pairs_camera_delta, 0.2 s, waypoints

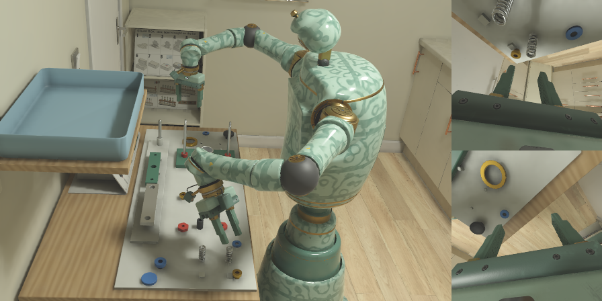R -146 -197 1976, -6 86 50, -88 -28 38, 84. L 14 229 1334, 37 93 8, 67 -33 67, 42. Base. Camera 964, 7 -87 -50

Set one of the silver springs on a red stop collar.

R: position x=+0 y=+1 z=+0 | L: position x=-1 y=+29 z=+17 | base forward=+0 left=+0 turn_left=+0.0
